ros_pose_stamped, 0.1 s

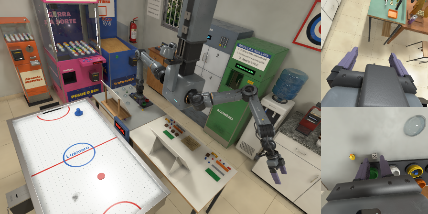R 59 -544 61, 0 -1 -100, 22 -98 1, 31. L -50 893 454, -10 70 -71, 99 14 0, 94. Base. Camera 968 933 1322, -52 -61 -60, -82 56 13
right_pose: {position: {x: 0.0590, y: -0.5435, z: 0.0607}, orientation: {x: 0.994, y: 0.111, z: 0.000, w: 0.004}}
right_gripper: {position: 0.0314}
left_pose: {position: {x: -0.0497, y: 0.8930, z: 0.4538}, orientation: {x: -0.607, y: -0.698, z: -0.250, w: 0.287}}
left_gripper: {position: 0.0940}
base: {forward: 0.0000, left: 0.0000, turn_left: 0.000}

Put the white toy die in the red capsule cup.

right_pose: {position: {x: 0.0585, y: -0.5445, z: 0.0587}, orientation: {x: 0.994, y: 0.110, z: 0.000, w: 0.003}}
left_pose: {position: {x: -0.0496, y: 0.8923, z: 0.4531}, orientation: {x: -0.607, y: -0.698, z: -0.250, w: 0.287}}
